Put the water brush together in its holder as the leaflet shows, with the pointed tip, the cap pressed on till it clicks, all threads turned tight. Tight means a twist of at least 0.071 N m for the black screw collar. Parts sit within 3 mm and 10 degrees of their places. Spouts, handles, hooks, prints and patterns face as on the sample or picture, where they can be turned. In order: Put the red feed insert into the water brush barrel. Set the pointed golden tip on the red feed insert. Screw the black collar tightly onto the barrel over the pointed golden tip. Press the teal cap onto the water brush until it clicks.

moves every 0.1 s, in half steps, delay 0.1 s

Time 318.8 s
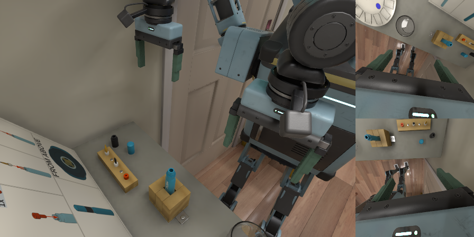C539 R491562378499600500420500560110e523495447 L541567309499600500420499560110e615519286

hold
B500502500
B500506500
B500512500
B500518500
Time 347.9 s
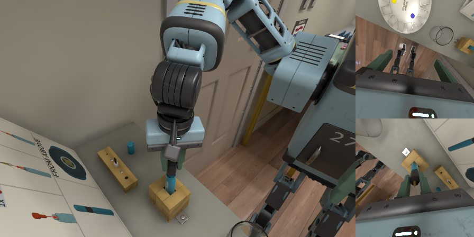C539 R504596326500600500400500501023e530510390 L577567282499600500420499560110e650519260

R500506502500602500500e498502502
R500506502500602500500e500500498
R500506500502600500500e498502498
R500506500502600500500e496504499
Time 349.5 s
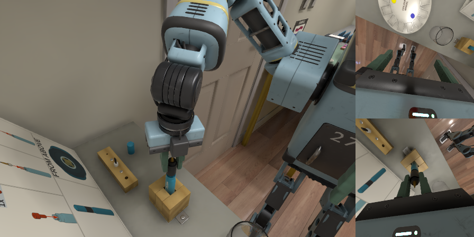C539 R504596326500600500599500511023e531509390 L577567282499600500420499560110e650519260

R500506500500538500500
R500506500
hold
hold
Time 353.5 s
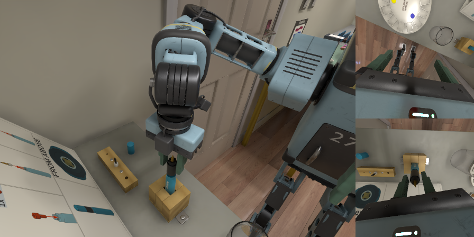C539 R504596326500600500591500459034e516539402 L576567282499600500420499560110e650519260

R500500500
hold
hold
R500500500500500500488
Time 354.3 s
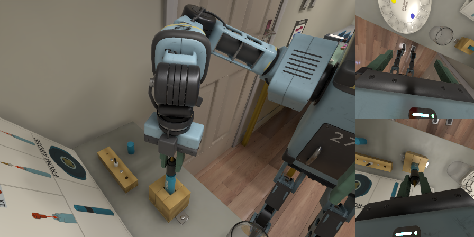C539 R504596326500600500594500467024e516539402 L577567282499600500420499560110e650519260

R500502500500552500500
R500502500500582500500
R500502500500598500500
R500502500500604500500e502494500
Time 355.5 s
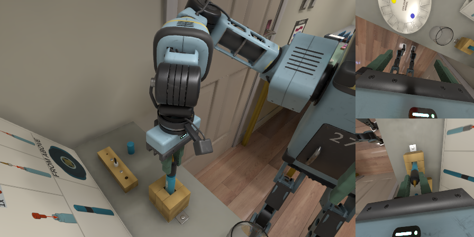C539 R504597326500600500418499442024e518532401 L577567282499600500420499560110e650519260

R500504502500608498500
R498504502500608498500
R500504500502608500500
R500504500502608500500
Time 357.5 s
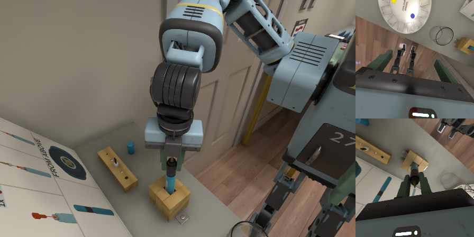C539 R503597326500600500600500493024e528512393 L577567282499600500420499560110e650519260

hold
hold
R500504500500498500511
hold
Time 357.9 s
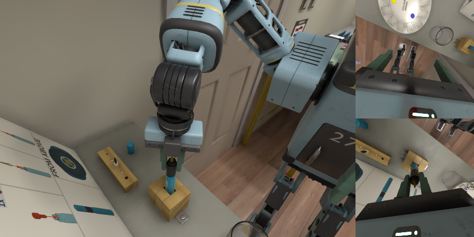C539 R504597326500600500600500493032e529512392 L577567282499600500420499560110e650519260

hold
hold
R500500500500482500500
R500500500500448500500
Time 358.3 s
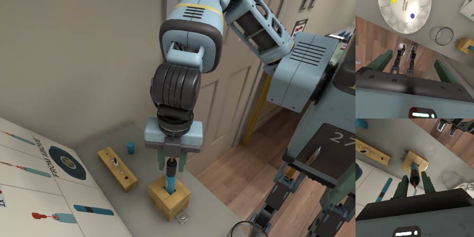C539 R504597326500600500600500498035e528513393 L577567282499600500420499560110e650519260

R500500500500418500500
R500500500500400500500
R500500500500394500500
R500500500500392500500
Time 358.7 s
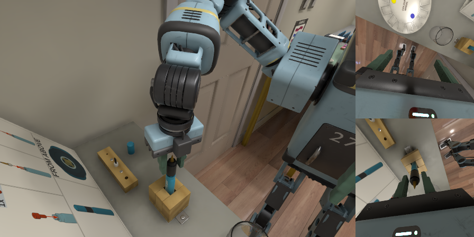C539 R504597326500600500577500564035e524518396 L576567282499600500420499560110e650519260

R500500500500390498500
R500500500500392498500
R500500500498392500500
R500500500498390500500
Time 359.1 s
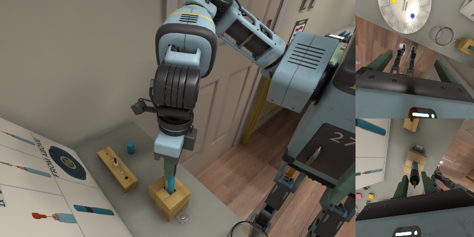C539 R504597326500600500505500600035e521524399 L576567282499600500420499560110e650519260

R500500500500390500500
R500500500500390500500
R500500500500392500500
R500500500498392500500
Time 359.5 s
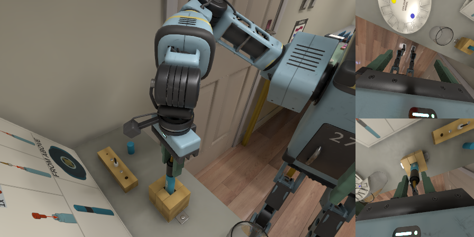C539 R504597326500600500429500571035e520528400 L577567282499600500420499560110e650519260

R500500500498390500500
R500500500500390500500
R500500500500390500500
R500498500500392500500
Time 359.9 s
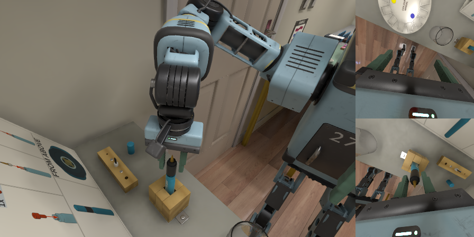C539 R504597326500600500400500495035e518531401 L577567282499600500420499560110e650519260

R500500500500392500500
R500500498500390500500
R500500500500390500500
R500500500498392500500
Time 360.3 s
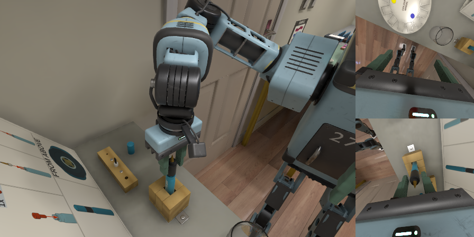C539 R504597326500600500437500423035e517534401 L577567282499600500420499560110e650519260

R500500500498392500500e493520503
R500500500500390500500
R500500500500390500500
R500498500498390500500
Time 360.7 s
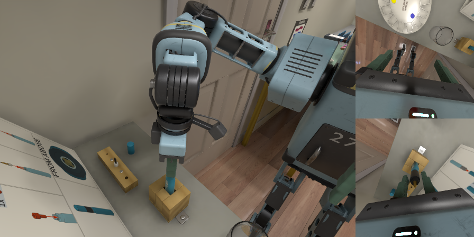C539 R504597326500600500515500401035e516537402 L576567282499600500420499560110e650519260

R502500500500392500500
R500500500500390500500
R500500500500394500500
R500500500498404500500
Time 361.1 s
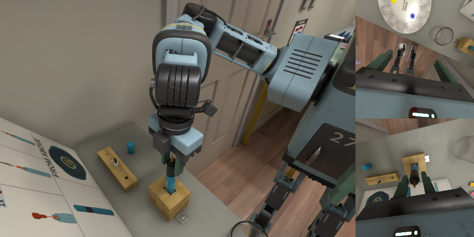C539 R504597326500600500583500444035e516538402 L577567282499600500420499560110e650519260

R500500500498428500500
R500500500500464500500
hold
hold
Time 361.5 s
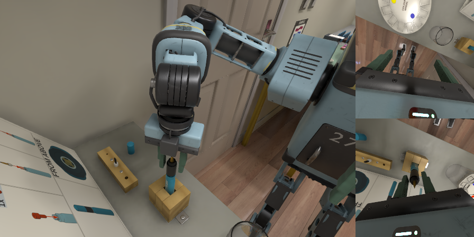C539 R504597326500600500597500474035e516538402 L577567282499600500420499560110e650519260

hold
R500500500500500500488
hold
hold
hold
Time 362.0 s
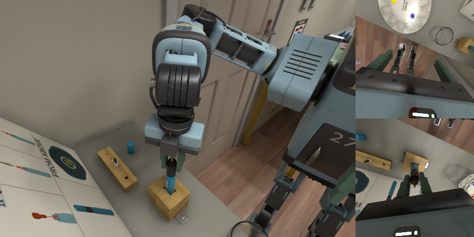C539 R504597326500600500597500474024e516538402 L577567282499600500420499560110e650519260

R500500500500518500500
R500500500500552500500e499504504
R500502500500582500500
R500502500500600500500
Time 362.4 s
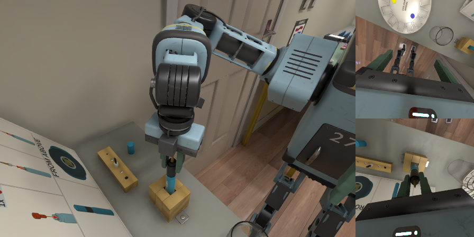C539 R504597326500600500586500449024e516539402 L577567282499600500420499560110e650519260

R500502500502606500500
R500502500502608500500
R500504502500610500500
R500504502500610500500e500498498
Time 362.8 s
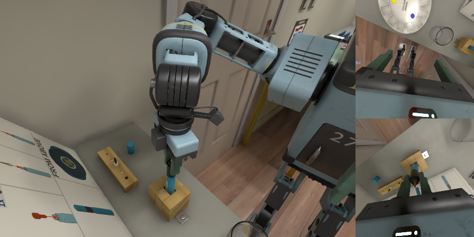C539 R504597326500600500523500403024e517536402 L577567282499600500420499560110e650519260

R500504500502608498500
R500504500502608498500
R500504500502610500500
R500504500502610500500
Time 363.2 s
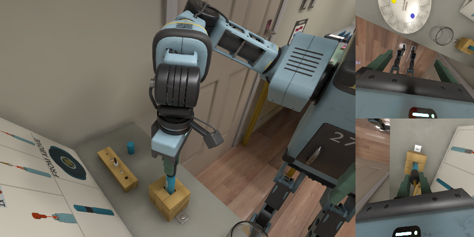C539 R504597326500600500444500417024e517534402 L577567282499600500420499560110e650519260

R500504502502608500500
R500504502502608500500e502494498
R500504500500608498500
R500504500500608498500
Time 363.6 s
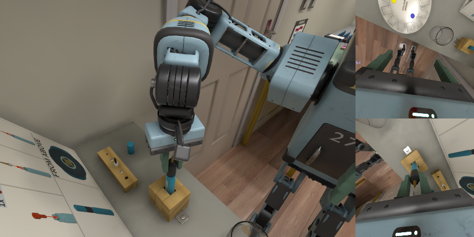C539 R504597326500600500401500486024e518532401 L577567282499600500420499560110e650519260

R502504500502610500500
R502504500502610500500
R500504500502608498500
R500504502500608498500
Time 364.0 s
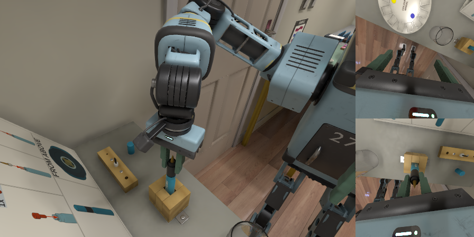C539 R504597326499600500423500563024e520528400 L577567282499600500420499560110e650519260

R500504502500610500500
R500504500502610500500
R500504500502608498500e506486491
R500504502502608498500
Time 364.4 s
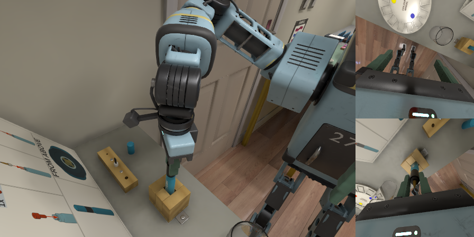C539 R504597326500600500495500600024e522524399 L577567282499600500420499560110e650519260

R500504502502610500500
R502504500502610500500
R502504500502608500500
R500504502502608500500
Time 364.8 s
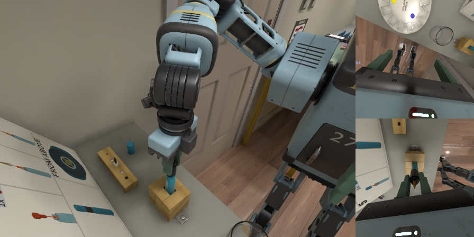C539 R504597326500600500570500571024e524519396 L577567282499600500420499560110e650519260

R500504502500606500500
R500504502500596500500
R502504500502572500500
R502504500502536498500
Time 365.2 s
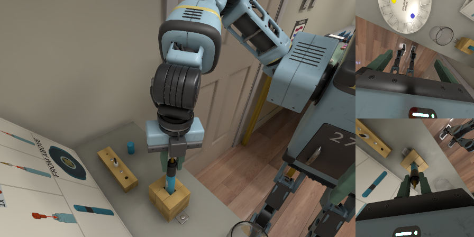C539 R504597326500600499600500504024e528513393 L577567282499600500420499560110e650519260

hold
R500504502500500500500
hold
hold
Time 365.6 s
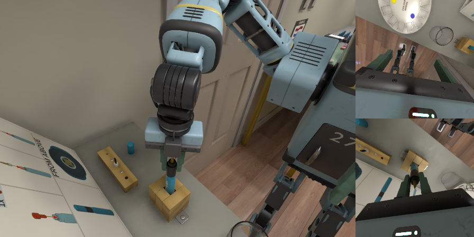C539 R504597326500600500600500494024e528513393 L577567282499600500420499560110e650519260

R500504500502498498511
hold
R500502500500498500500
hold
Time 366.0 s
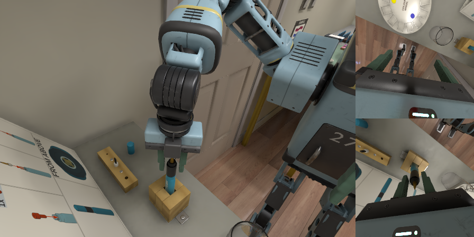C539 R504598326500600501600500495035e528513393 L576567282499600500420499560110e650519260

R500498500500484500500
R500500500500452500500
R500500500498424500500
R500500500498408500500
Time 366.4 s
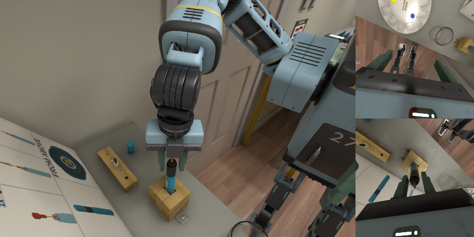C539 R504598326500600500598500519035e526516395 L577567282499600500420499560110e650519260

R500500500500400500500
R500500498500398500500
R500500498500398500500
R500500500500398500500
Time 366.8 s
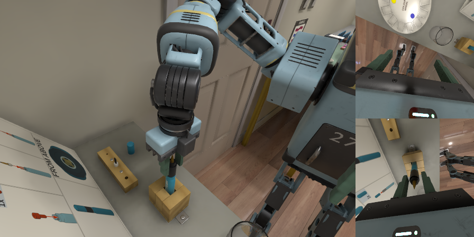C539 R504597326500600500558500582035e523521397 L577567282499600500420499560110e650519260

R500500500498398498500
R500500502498398498500
R500500502500398500500
R500500500500398500500
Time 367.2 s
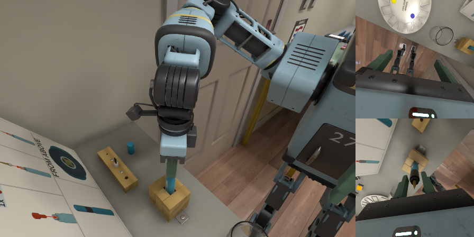C539 R504597327500600500484500599035e520526400 L576567282499600500420499560110e650519260

R500500498500398500500
R500500498498398500500
R500502500498398500500
R500500502500398500500
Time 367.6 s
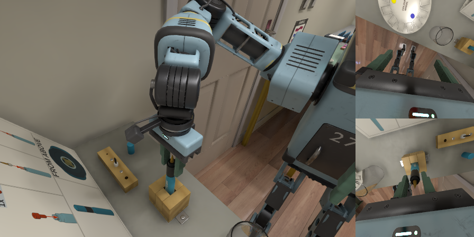C539 R504597326500600500419500559035e519530401 L577567282499600500420499560110e650519260

R500500500500398500500
R500500498500398500500
R500500500498398500500
R500500500498398500500
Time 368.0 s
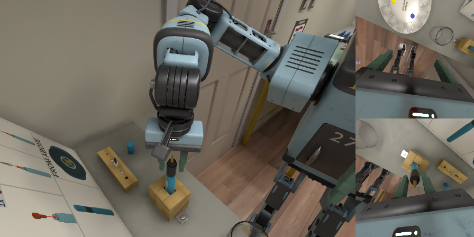C539 R504597326500600500401500485035e518532401 L577567282499600500420499560110e650519260

R500500500500398500500
R500500500500398500500
R500500500500398500500
R500498500498398500500e495514503
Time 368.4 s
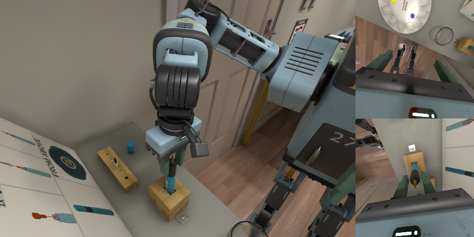C539 R504597326500600500440500420035e517534402 L577567282499600500420499560110e650519260

R500500500498398500500
R500502500500398500500
R500500500500398500500
R500498500498398500500
